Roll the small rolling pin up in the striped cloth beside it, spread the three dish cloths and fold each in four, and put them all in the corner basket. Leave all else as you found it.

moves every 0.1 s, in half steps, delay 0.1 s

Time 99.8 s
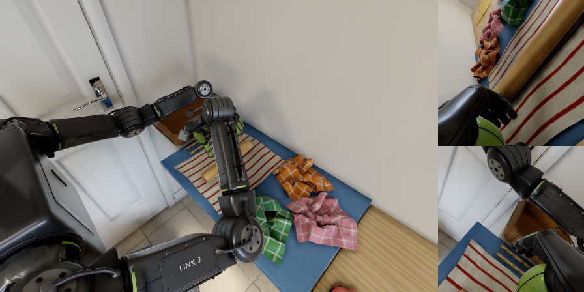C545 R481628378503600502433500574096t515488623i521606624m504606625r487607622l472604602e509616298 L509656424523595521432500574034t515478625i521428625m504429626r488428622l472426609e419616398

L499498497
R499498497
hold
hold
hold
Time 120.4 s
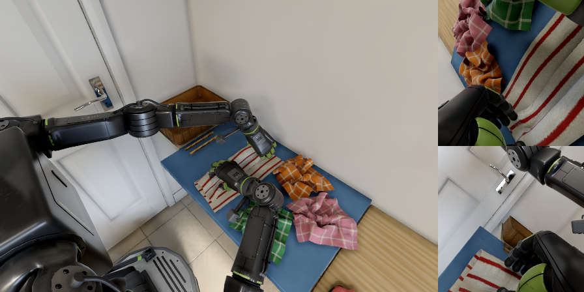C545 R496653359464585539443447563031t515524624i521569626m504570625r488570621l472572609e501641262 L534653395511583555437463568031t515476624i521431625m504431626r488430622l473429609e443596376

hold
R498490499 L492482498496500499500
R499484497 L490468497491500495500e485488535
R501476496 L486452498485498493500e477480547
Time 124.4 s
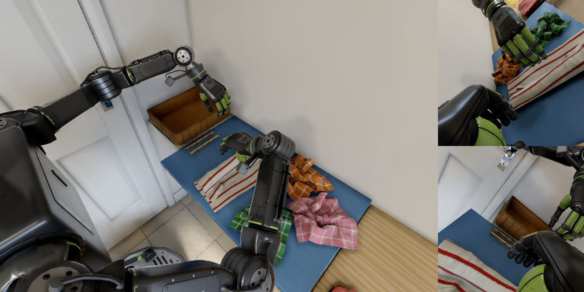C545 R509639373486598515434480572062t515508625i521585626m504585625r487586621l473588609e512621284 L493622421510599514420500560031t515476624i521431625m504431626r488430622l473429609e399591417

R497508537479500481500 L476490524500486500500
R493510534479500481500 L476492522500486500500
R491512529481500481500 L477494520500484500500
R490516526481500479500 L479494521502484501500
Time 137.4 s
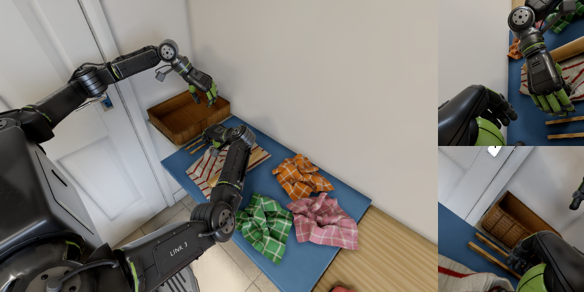C545 R488659407477594525436466569033t515523624i521571626m504571626r488572622l472574609e495624310 L483620431507599516408500538031t515476624i521431625m504431626r488430622l473429609e387589420

R501468490497500497500
R504452489496500494500
R502444486494502494500
R502446480492504493500
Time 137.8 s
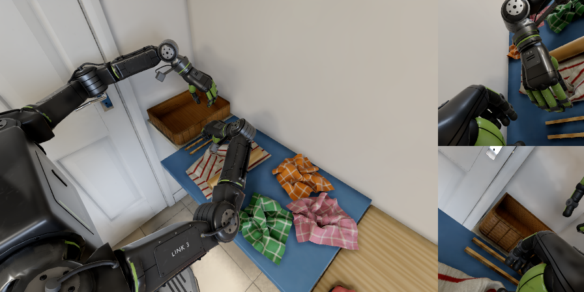C545 R488652406480595522436470570034t515523624i521571626m504571626r488572622l472574609e497622309 L483620431507599516408500538031t515476624i521431625m504431626r488430622l473429609e387589420

R503452472492506493500
R502460461492512493500
R504468449491518495500
R503474444491520495500
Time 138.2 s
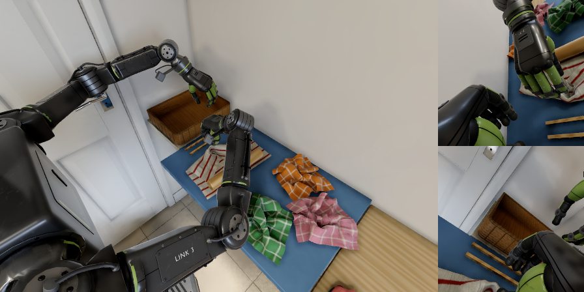C545 R489643399486598517440478577034t515523624i521571626m504571626r488572622l472574609e502620305 L483620432507599516408500538031t515476624i521431625m504431626r488430622l473429609e387589420

R503472444491520495500
R502472446491520495500
R502474446490518497500
R502476448492518498500
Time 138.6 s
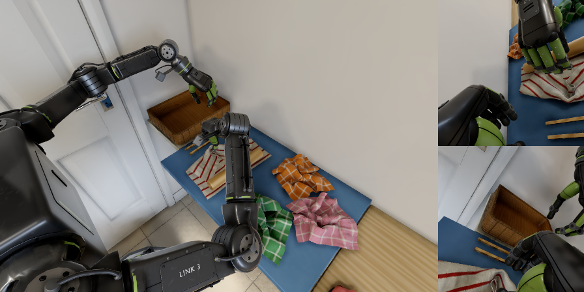C545 R490637388493599513451485586034t515523624i521571626m504571626r488572622l472574609e508621295 L483620431507599516408500538031t515476624i521431625m504431626r488430622l473429609e387589420

R502478454493516496500e521488467
R501482463495512496500
R502486473496510499500
R500492485496506499500
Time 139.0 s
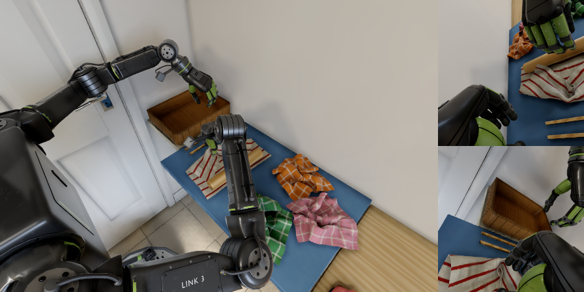C545 R491633379496600509462490592034t515523624i521571626m504571626r488572622l472574609e513619286 L483620431507599516408500538031t515476624i521431625m504431626r488430622l473429609e387589420

R500496494
hold
hold
hold
R495502496500496500500 L507502490503506499500t500502500i500498500m500498500r500498500l500498500
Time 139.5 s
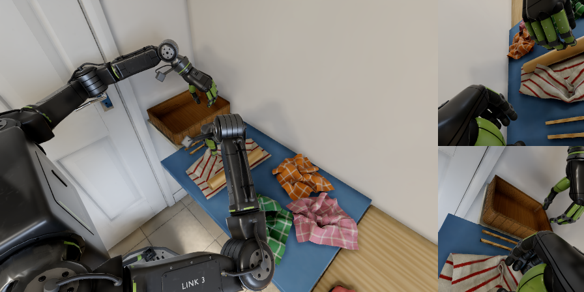C545 R491633378497600508462492592034t515523624i521571626m504571626r488572622l472574609e513619286 L483620431506599516408500538031t515476624i521431625m504431626r488430622l473429609e388589420

R494508494500492500500 L519508481503512499500
R492514493498490499500 L530516472503516499500
R490518491499488497500 L536518467503520497500
R488518490497488497500 L538520466503522497500
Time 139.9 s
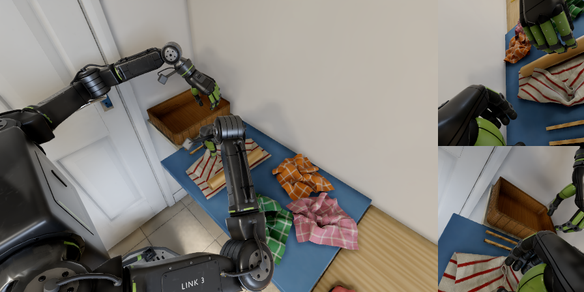C545 R490635377497600507458492590034t515523624i521571626m504571626r488572622l472574609e513619286 L487622428508598517411500545034t515478624i521429625m504429626r488429622l472427609e391590419

R488518490496488499500 L538520466505524497500
R486518491496486499500 L539520464505524497500
R486520491497486497500 L539520464503522497500
R488520492499486497500 L538522466503518497500
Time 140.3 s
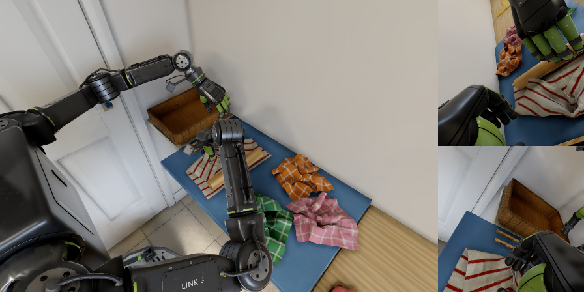C545 R487639375498600504448496585034t515523624i521571626m504571626r488572622l472574609e512621287 L497628421514597518421500561034t515478624i521429625m504429626r488428622l472427609e402594415

R488520490498488499500 L536526467503516497500
R488518490496488499500 L535528469503512497500e531510481
R488518492497486497500 L534530471502506494500e533512483
R486520491497486497500 L534530473502504494500e529514482
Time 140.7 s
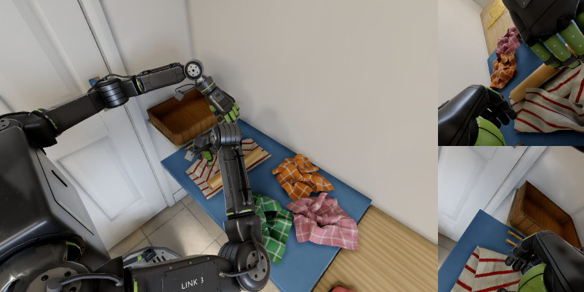C545 R485644374499600502441498581034t515523624i521571626m504571626r488572622l472574609e511622286 L504633415517597518428500569034t515478624i521429625m504429626r488428622l472427609e407596412

R486520491496488499500 L534534473501504496500
R489520494498490499500 L534532471501504496500
R493522496500492500500 L534532471502504494500
R495524496 L534532473502506494500
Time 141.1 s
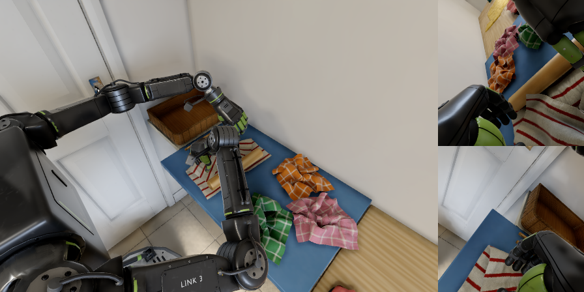C545 R483649372500600500433500574034t515523624i521571626m504571626r488572622l472574609e510624287 L513641409521596518430502571034t515478624i521429625m504429626r488428622l472427609e415600407

R497526497 L531532474502506494500
R499528497 L523536480
R500528500 L512544487
R500526500 L504546495
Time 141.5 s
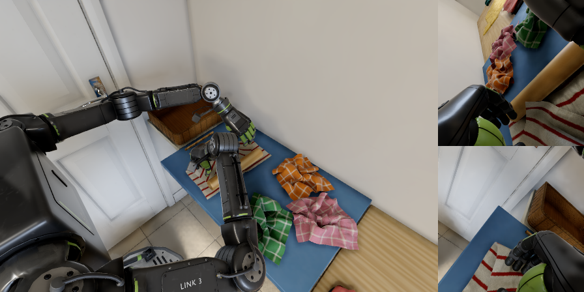C545 R483655372500600500433500574034t515523624i521571626m504571626r488572622l472574609e509627285 L519650404524595518432503574034t515478624i521429625m504429626r488428622l472427609e420604402

R498522499 L500542500501500498500
R498516499 L499534497
R498512499 L497526497
hold
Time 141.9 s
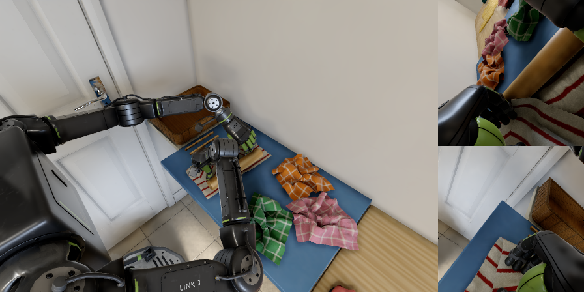C545 R483660372500600500433500574034t515523624i521571626m504571626r488572622l472574609e508628285 L520659404525595518432504574034t515478624i521429625m504429625r488428622l472427609e421609400

L498502499
hold
hold
hold
